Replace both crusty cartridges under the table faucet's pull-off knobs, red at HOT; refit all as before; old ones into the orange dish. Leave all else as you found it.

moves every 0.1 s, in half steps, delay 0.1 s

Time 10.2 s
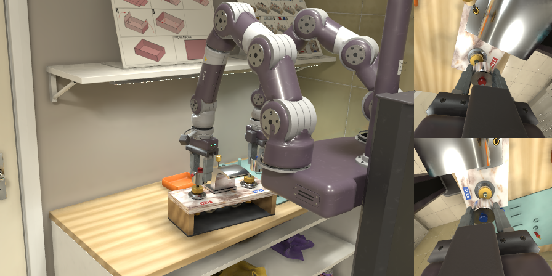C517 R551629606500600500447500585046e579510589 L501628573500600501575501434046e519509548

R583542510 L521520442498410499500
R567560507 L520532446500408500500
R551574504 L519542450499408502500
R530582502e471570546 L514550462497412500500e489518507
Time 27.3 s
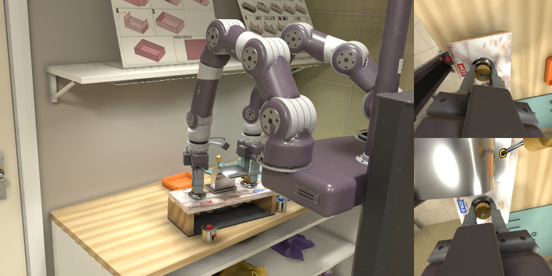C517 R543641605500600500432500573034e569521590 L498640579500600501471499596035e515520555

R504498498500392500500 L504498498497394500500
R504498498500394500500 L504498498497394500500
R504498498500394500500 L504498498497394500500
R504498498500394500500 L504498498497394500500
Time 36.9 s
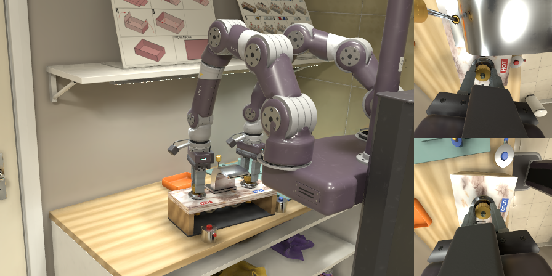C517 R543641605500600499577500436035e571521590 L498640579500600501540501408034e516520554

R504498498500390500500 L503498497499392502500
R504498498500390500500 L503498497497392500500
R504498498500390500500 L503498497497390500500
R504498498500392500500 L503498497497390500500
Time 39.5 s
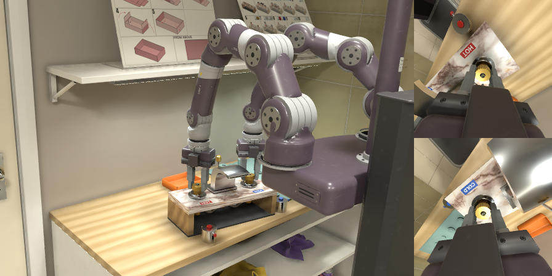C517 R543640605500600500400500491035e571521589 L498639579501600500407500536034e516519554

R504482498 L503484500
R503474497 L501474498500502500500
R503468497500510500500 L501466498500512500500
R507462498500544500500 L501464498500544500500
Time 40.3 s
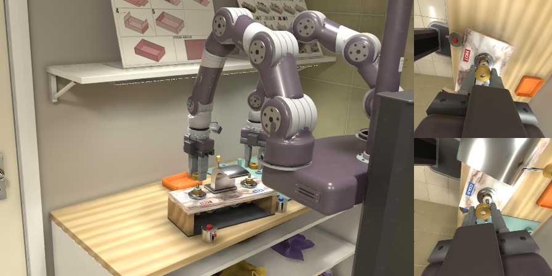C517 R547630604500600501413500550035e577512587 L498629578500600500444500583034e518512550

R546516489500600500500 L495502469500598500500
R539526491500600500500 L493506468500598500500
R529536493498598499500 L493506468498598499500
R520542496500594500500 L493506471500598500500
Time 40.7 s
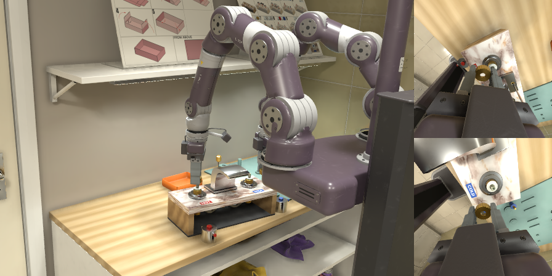C517 R556635602500600500472500596035e579513588 L496630571500600500516500599034e517511547

R510542498500586500500 L495508472500598500500
R504534498500554500500 L497514476500598500500
R501524498500522500500 L499522483500598500500
R501518498 L500526487500598500500
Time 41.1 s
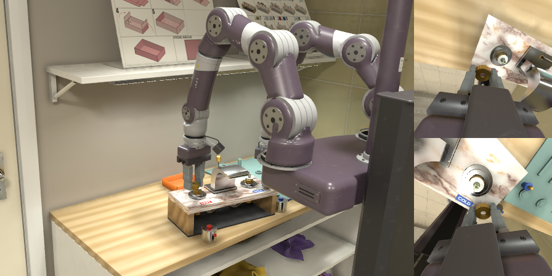C517 R558643602501600500522500598035e575519590 L495633566500600500579500562034e515512545

R503514500 L501528493500598500500
R503506500 L501528496500594500500
L503528497500584500500
L503524500500554500500
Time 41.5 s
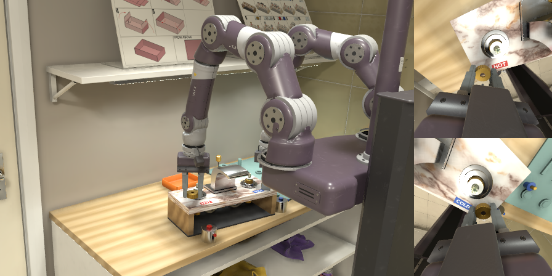C517 R558646602501600500523500597035e574522591 L495640564500600499600500494034e512517547

L503520500502522501500
L503516500
L503512500500500500500
L503506500
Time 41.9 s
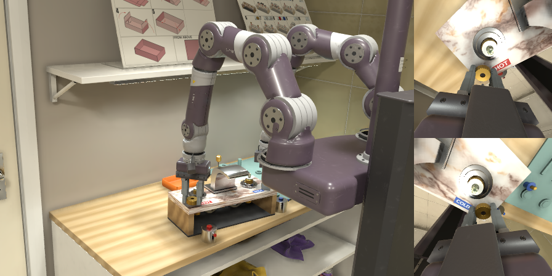C517 R558646602501600500523500597035e574522591 L495645565499600500597500477034e510521549

hold
hold
L503498500
hold
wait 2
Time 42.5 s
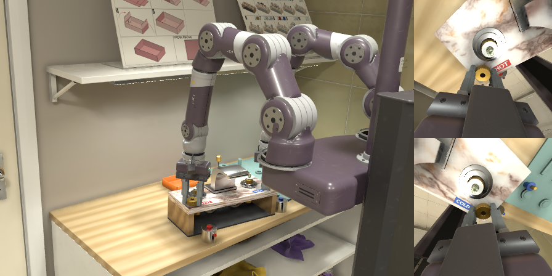C517 R558646602501600500523500597035e574522591 L495645565500600499597500477034e510522549

R503500500502500501512 L501498498500500500513
hold
hold
hold
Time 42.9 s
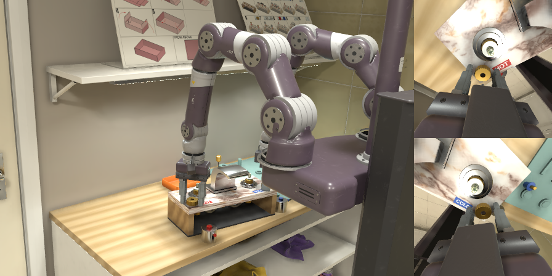C517 R558646602501600500523500597047e574522591 L495645565500600499597500477047e510522549

R501494498 L503492500
R501478498500502500500 L503478500500502500500
R498458499500514500500 L503460500500516500500
R492442501500544500500 L505444504502546501500
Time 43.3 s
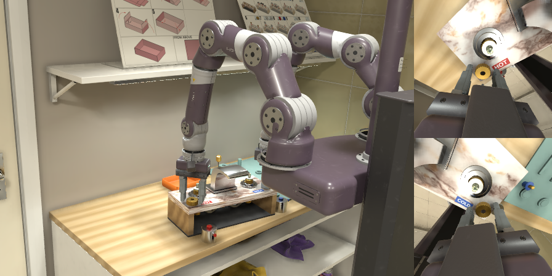C517 R557643602500600500525500597047e575520590 L495642565500600499597500475047e510520548

R478438505500570500470 L514440514501570498477
R454454508500580500500 L527452533501580498500
R440474512500576500500 L533468544500576500500
R447488513497560500500 L529482540500558500500
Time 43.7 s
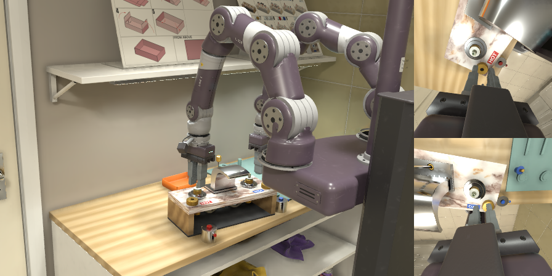C517 R550632603500600501570499572017e578513587 L499631570499600501572501430024e516511546

R464494509499540502500 L521490528500538500500
L511494512500518500500
R500496497502504501500 L506496500
R503498497 L503498497501500498500
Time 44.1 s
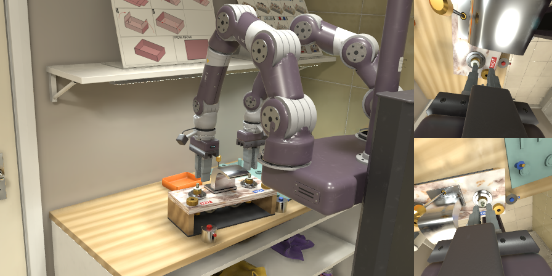C517 R543631605500600500585500552017e575515587 L502629575499600500553500415024e521510549

hold
hold
hold
hold
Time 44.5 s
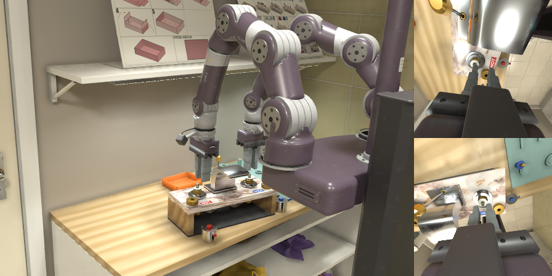C517 R543631605500600500585500552017e575515587 L502629575500600500553500415024e520510548

L504498498
hold
hold
hold
R501522498 Le504504495
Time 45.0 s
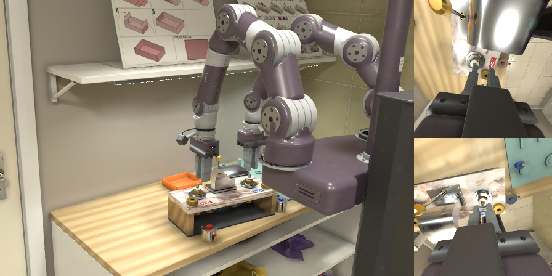C517 R543631605500600500585500552017e575515587 L502629575500600500553500415024e520510548

R501544498
R503542500
R502528501
R503516500
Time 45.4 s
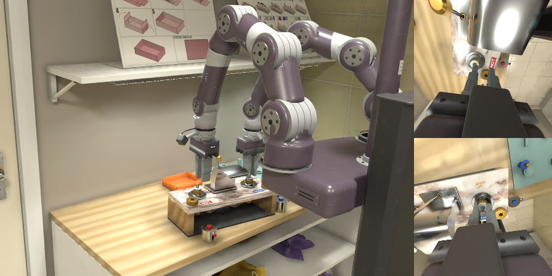C517 R543638605500600500585500552017e573520588 L502629575500600500553500415024e521511548

hold
hold
hold
hold
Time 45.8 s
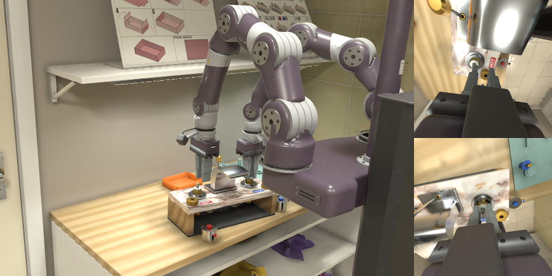C517 R543639605500600500585500552017e572521589 L502629575500600500553500415024e521511548

hold
hold
R501506498500500500514
R501502498
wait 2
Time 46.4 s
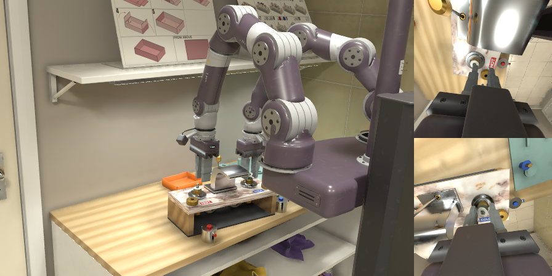C517 R543639605500600500585500552031e572521589 L502629575500600500553500415024e521511548

hold
hold
hold
hold
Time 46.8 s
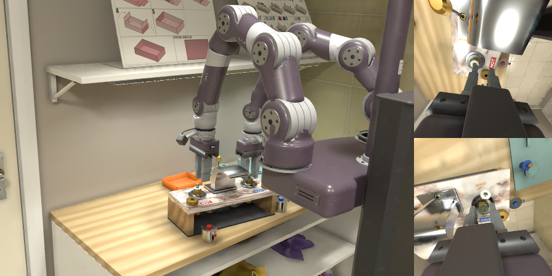C517 R543639605500600500585500552031e572521589 L502629575500600500553500415024e521511548

hold
hold
R503498500500500500491
hold
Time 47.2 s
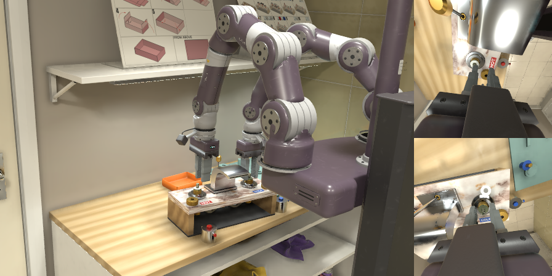C517 R543639605500600500585500552031e572521589 L502629575500600500553500415024e521511548

hold
hold
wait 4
R501500498500500500510
hold
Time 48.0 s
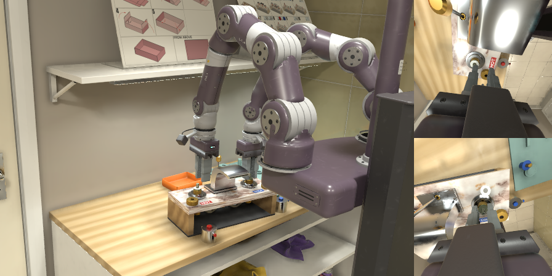C517 R543639605500600500585500552022e572521589 L502629575500600500553500415024e521511548

hold
hold
R504498498
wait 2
R501498498
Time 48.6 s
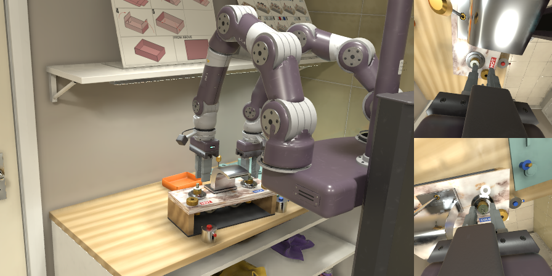C517 R543639605500600500585500552032e572521589 L502629575500600500553500415024e521511548

hold
hold
hold
R503498500500500500490
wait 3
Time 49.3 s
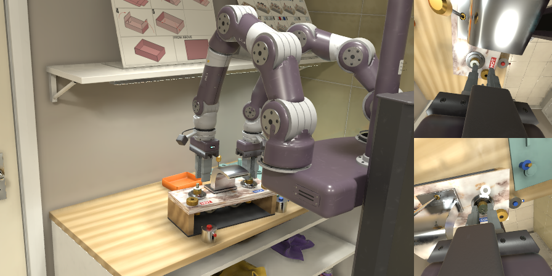C517 R543639605500600500585500552022e572521589 L502629575500600500553500415024e521511548

hold
hold
hold
hold
R501498498500500500511
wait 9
R501500498500500500489
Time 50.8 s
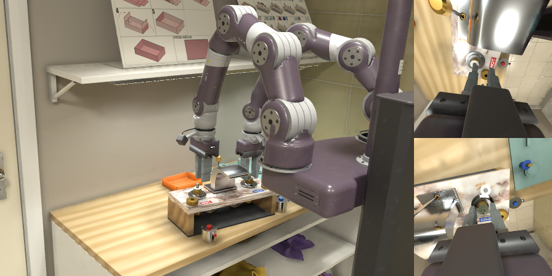C517 R543639605501600500585500552033e572521589 L502629575500600500553500415024e521511548

hold
R503498500
hold
hold
hold
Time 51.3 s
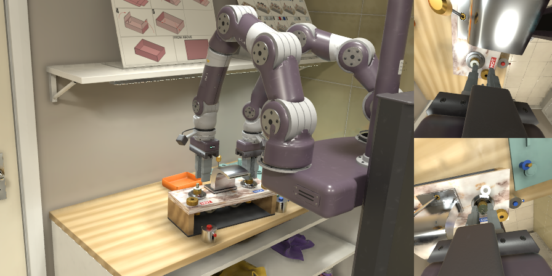C517 R543639605501600500585500552022e572521589 L502629575500600500553500415024e521511548

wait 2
R501498498499500502512
hold
R504500498
hold
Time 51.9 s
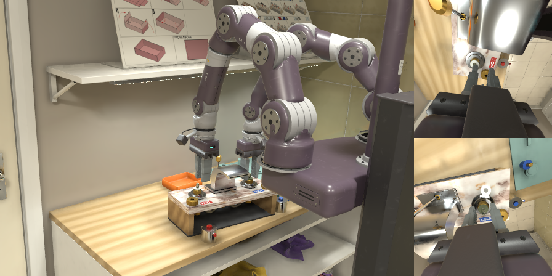C517 R543639605500600499585500552034e572521589 L502629575500600500553500415024e521511548

R503498500
hold
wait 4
R501498498500500500488
hold
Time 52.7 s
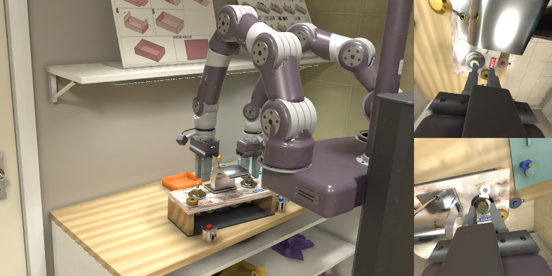C517 R543639605500600499585500552034e572521589 L502629575500600500553500415024e521511548

hold
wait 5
R503492500
R503486500
R501476498
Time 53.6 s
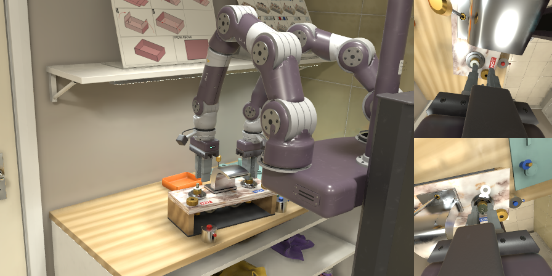C517 R543639605500600499585500552022e572521589 L502629575500600500553500415024e521511548

R500470503500506500512
R496468526503526500500
R491474550503546500500
R491496550500546500500
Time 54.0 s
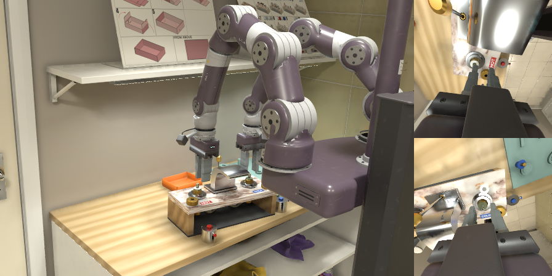C517 R543633607500600500589500545034e575517589 L502629575500600500553500415024e521511548

R493516539500534500500
R499514520500518500500
R500504506502506501500
R501498498
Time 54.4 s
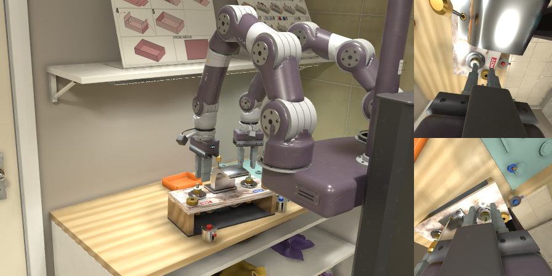C517 R541634616501600500598499520034e574521594 L502629575500600500553500415024e521511548

hold
hold
hold
hold
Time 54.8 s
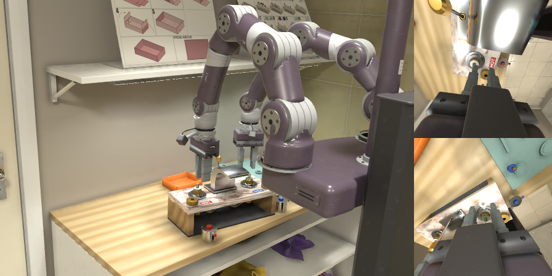C517 R541634616500600500598500520034e574520593 L502629575500600500553500415024e521511548

hold
hold
R503516497
R501534498
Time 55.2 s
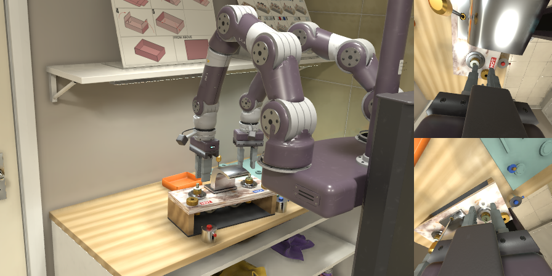C517 R541635616500600501598500520034e574520593 L502629575500600500553500415024e521511548

R501546498
R503546500
R503534500
R501520498
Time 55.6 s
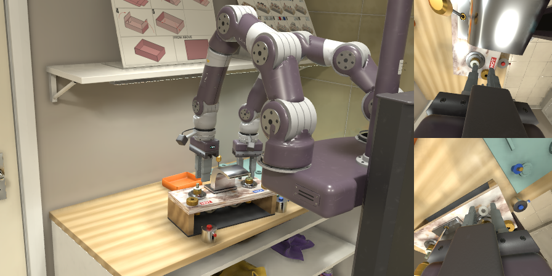C517 R541645616500600500598500520034e571527595 L502629575500600500553500415024e521511548

R503508497
hold
hold
hold
hold
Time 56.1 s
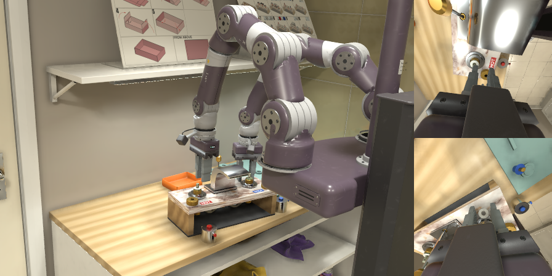C517 R541646616500600500598500520034e570529596 L502629575500600500553500415024e521511548

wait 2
R504500498500500500489
R504498498
hold
R501498498
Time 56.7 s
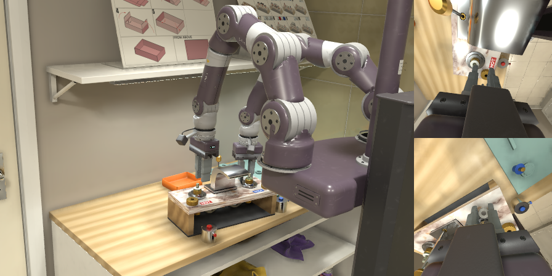C517 R541646616500600500598500520024e571529596 L502629575500600500553500415024e521511548

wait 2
R500498503
R500498506
R500498506
R500498506
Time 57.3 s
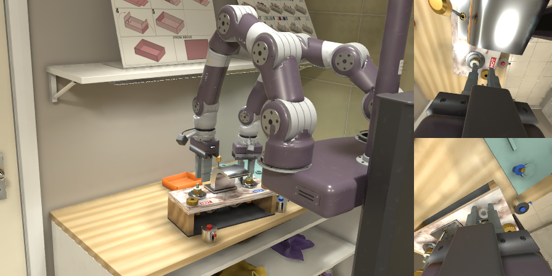C517 R541646617500600500598500520024e571529596 L502629575500600500553500415024e521511548

hold
hold
hold
R501498498500500500506
hold
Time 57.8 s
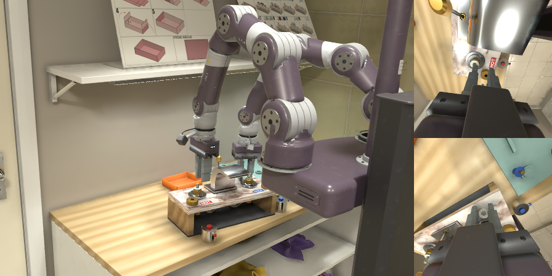C517 R541646618500600500598500520024e571530596 L502629575500600500553500415024e521511548

R503498500
hold
hold
hold
R502498494
